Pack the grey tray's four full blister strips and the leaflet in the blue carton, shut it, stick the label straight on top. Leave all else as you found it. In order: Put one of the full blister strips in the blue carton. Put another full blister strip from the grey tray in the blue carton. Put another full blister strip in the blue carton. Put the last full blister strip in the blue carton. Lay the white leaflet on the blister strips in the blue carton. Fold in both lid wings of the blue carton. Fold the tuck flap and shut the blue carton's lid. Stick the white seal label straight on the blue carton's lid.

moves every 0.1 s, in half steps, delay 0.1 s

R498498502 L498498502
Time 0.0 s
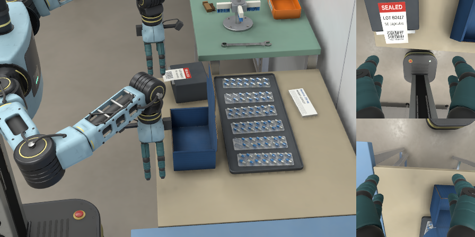C539 R474762529500600500489500599112t519434631i519566631m481566631r481434631e415718481 L474749626500600500511500401111t519566631i519434631m481434631r481566631e430705687

R498494502 L498494502
R498480502e502482502 L498480502e500482498
R498462500e502468502 L496462502e500468498
R496446500e502456502 L496448502e500456498
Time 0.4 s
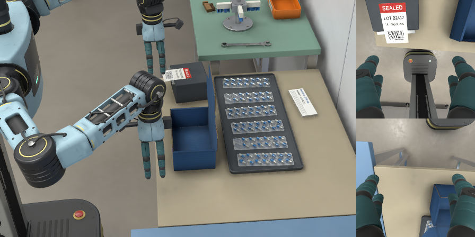C539 R474760529500600500489500599112t519434631i519566631m481566631r481434631e416716481 L474747626500600500511500401111t519566631i519434631m481434631r481566631e430702687

R496446502e504456502 L496448502e502456498
R498446502e504452502 L498448502e502452498
R498450502e504450502 L498450502e502450498
R498450502e502448502 L498450502e502450498
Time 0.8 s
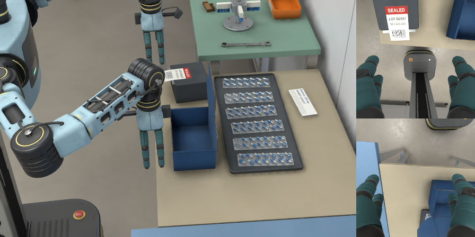C539 R474750529500600500489500599112t519434631i519566631m481566631r481434631e416708481 L474737626500600500511500401111t519566631i519434631m481434631r481566631e430694687

R496458502e502452500 L498458500e502454500
R496472502e502464500 L498474500e502468500
hold
hold
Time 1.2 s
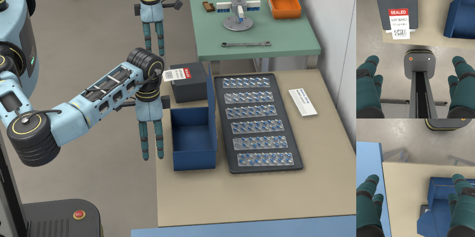C539 R474745529500600500489500599112t519434631i519566631m481566631r481434631e415702481 L474732625500600500511500401111t519566631i519434631m481434631r481566631e430688687

hold
hold
hold
R497490516t500511500i500490500m500490500r500510500 L496492518t500489500i500511500m500511500r500489500
R497482534t500512500i500488500m500488500r500512500 L493484537500498500500t500488500i500512500m500512500r500488500
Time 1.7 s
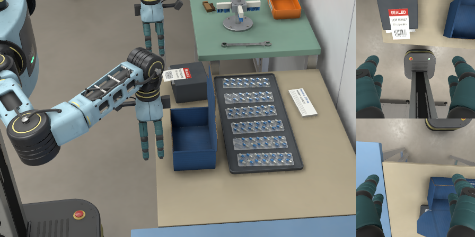C539 R474745529500600500489500599112t519434631i519566631m481566631r481434631e416701481 L474732626500600500511500401111t519566631i519434631m481434631r481566631e430688688

R496466565500498500500t500511500i500489500m500489500r500511500 L492472571500492500500t500489500i500511500m500511500r500489500
R494454593500494500500t500504500i500496500m500496500r500504500 L491462597500488500500t500496500i500504500m500504500r500496500
R492442615500492500500t500507500i500490501m500490501r500510501 L490454615500484500500t500493501i500511502m500511502r500489502
R491438625500488500500t500504500i500497500m500497500r500503500e574468564 L491452617500484500500t500496500i500504500m500504500r500496500
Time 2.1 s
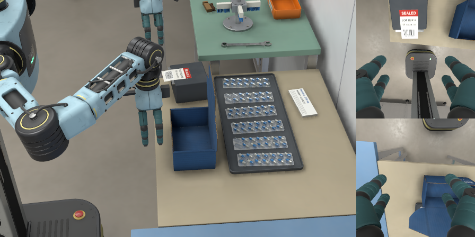C539 R474741538500600500488500599092t519446631i519554632m481554632r481446632e421700485 L473729635500600500514500401092t519554631i519446631m481446631r481554631e426687694

R492436627500488500500i500497499m500497499r500503499 L491460597500486500500
R491438625500488500500t500506500i500492500m500492500r500508500 L492472569500492500500t500497500i500505500m500505500r500495500
R491440621502490500500t500515500i500478500m500478500r500522500 L494484539t500486500i500521500m500521500r500479500
R492444613502492500500t500499500i500501500m500501500r500499500 Lt500496500i500505500m500505500r500495500
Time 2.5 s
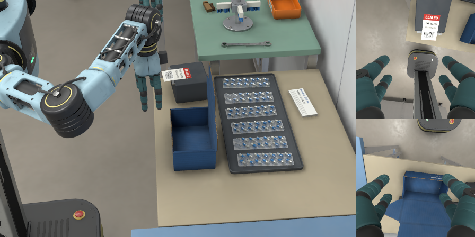C539 R472729562500600499481501598078t519453632i519547632m481547632r481453632e436692501 L472721653500600499522499403080t519548632i519452632m481452632r481548632e418686705

R492454591502494500500e537460571 Lt500504499i500495499m500495499r500505499
R494466565i500512499m500512499r500488499e519458551
R495480535e507468528
hold
